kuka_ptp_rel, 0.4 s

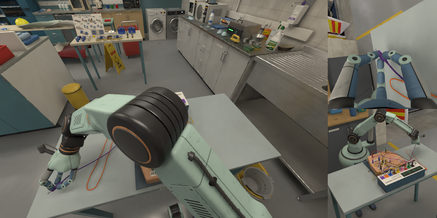R joints -48 36 83 42 56 72, 259 552 64, -43 51 -74, 48 -57 -67, 10, tips 0 -18 146, 11 2 146, -11 1 146. Torso joints 186. Base. Head -13 46. Camera 56 192 587, 68 -16 -72, -22 -97 0

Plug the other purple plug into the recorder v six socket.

PTP_REL {A1 0.43, A2 -0.19, A3 -11.39, A4 -14.00, A5 15.21, A6 1.12}
GRIP(0.0)
